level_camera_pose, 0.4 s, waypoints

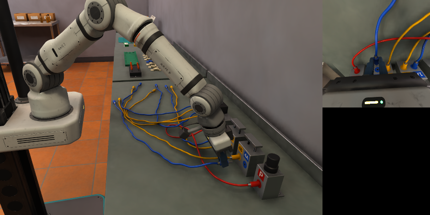R 196 467 585, 33 94 5, -16 0 99, 13. Base. Camera 1377, 0 44 90, 100 -1 0
R549617396533594505484500599013 B500500500

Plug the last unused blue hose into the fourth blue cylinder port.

R557621397533594506483500599000
